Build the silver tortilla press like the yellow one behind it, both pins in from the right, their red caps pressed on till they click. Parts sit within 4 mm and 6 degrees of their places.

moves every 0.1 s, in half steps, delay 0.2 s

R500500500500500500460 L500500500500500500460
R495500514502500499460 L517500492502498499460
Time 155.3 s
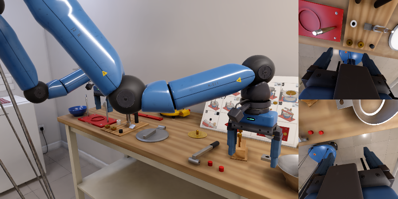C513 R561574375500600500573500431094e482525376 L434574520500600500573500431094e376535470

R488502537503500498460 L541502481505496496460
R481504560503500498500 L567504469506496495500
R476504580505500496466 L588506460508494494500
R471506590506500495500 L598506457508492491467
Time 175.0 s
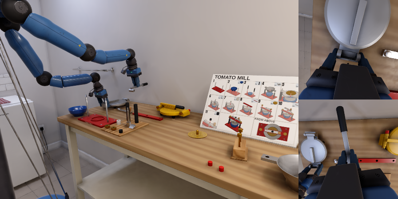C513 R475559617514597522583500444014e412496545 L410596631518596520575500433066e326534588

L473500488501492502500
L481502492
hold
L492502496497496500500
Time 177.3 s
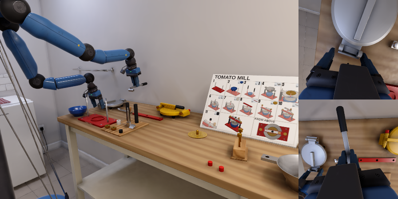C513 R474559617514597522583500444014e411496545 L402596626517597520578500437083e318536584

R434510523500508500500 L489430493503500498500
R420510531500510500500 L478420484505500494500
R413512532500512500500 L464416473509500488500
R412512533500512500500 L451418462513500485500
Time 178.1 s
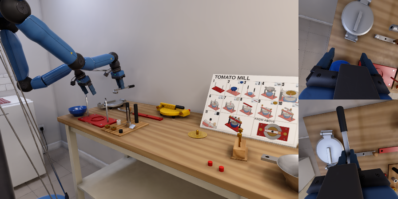C513 R439564630518597519573500432014e392508549 L386563613533589533577495436083e297540576

R415512533503510500500 L435482452511500484500
R419512532500510500500 L452492464507500489500
R437510526500508500500 L474498480504500495500
R456506519500506500500
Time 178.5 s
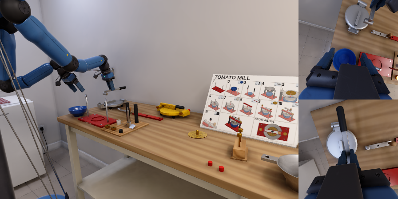C513 R423567637519596518568500426014e383510552 L374560604541582539576492436083e275538573

R479504509
hold
hold
R499498498 L499500498
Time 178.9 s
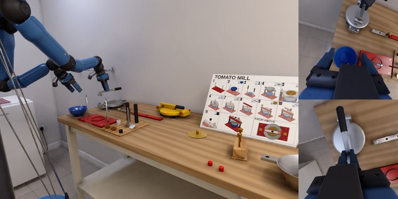C513 R417568640520597517566500425014e380509553 L373560604542582539576491436083e273537573

hold
hold
R498500501
L499502498
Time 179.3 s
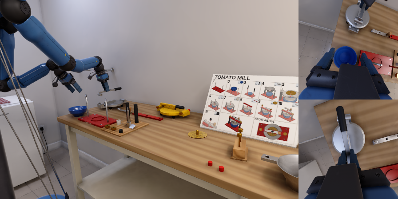C513 R417568639520596517566500425014e380509553 L373560603542582539576491436083e273537573

hold
R500498500
hold
hold
R500504500 L500504500
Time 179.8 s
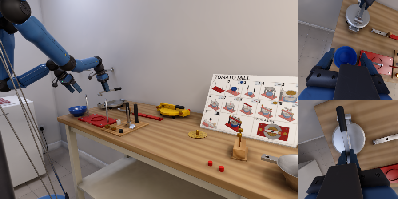C513 R417568640520597517566500425014e380509554 L373560603542582539576491436083e272537573

R500518500e501516502 L500516500e500518500
R500532500e500534500 L498532501e500536500
R500538500e500542500 L498540501e500542500
R500534500e500538500 L500534500e501540502
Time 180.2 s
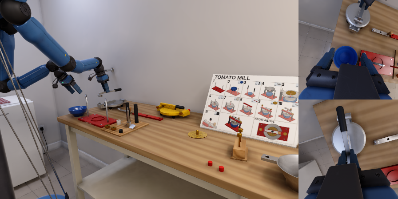C513 R417573640520597517566500425014e380512554 L372564603542582539576491436083e272541573

R500522500e500528500 L502522499e501528502
hold
L499500498
hold
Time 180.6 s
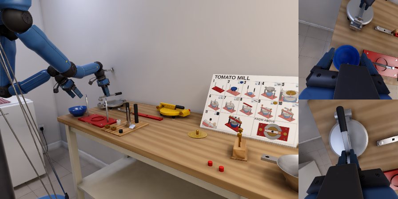C513 R417578640520596517566500425014e380518554 L373569603542582539576491436083e273547573

hold
hold
R500508497
R502516496
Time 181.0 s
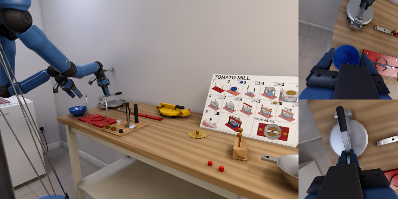C513 R417578640520596517566500425014e380518554 L372570603542582539576491436083e272547573

R500516497
R499512498
R498510501
R498510501
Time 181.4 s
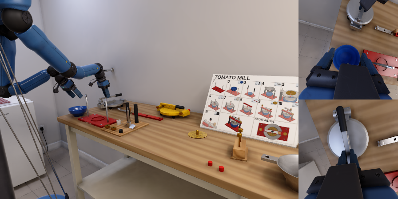C513 R417581639520597517566500425014e380518553 L372570603542582539576491436083e272547573

R498512501
R500516500
R502516499
R502516499
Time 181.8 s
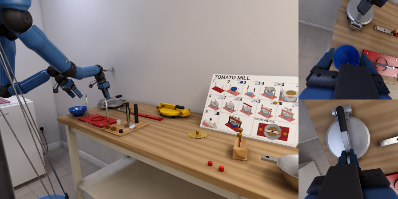C513 R417584640520597517566500425014e380518554 L372570603542582539576491436083e272547573

R500510500
hold
hold
R499502498500500500520
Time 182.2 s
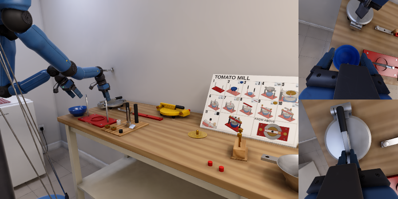C513 R417586639520596517566500425014e381517554 L372570603542582539576491436083e272547573

hold
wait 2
R500500500
hold
R500486500
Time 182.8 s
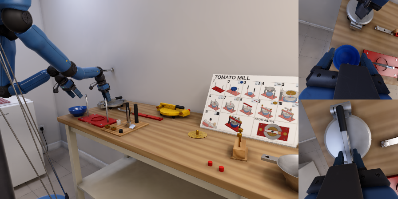C513 R417587639520597517566500425034e380517554 L372570603542582539576491436083e272547573

R500462500
R507440492502498499500
R515428481505494496500
R527426464509490495500
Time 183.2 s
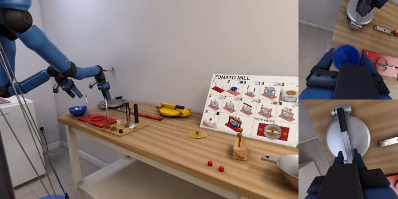C513 R417581639520596518566500425034e380519552 L372570603542582539576491436083e272547573

R540432447511486494500
R550446434512482493500 L508490494502504499500
R558466425513482490500 L522472486504512495500
R560482421511482491500 L537456476506522488500
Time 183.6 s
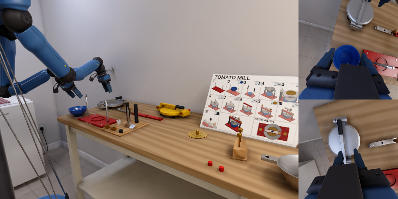C513 R424565630522594527572503431034e382529540 L373569603542582539576491436083e273547573

R562492419512482493500 L548446468506528485500
R562496419512484493500 L556440462508532484500
R559498419511484491500 L563438457508536484500
R559498419513484490500 L566444451507538482500
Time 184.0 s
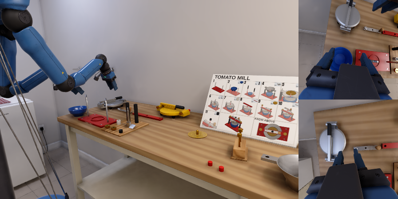C513 R437562612523589539581504442034e384538525 L382559597556576533563488423083e277548574

R559500419512484493500 L570450450508538481500
R559498419512484493500 L571460448508536481500
R560498421512484493500 L571470448507534482500
R560498421511482491500 L563480454506530485500
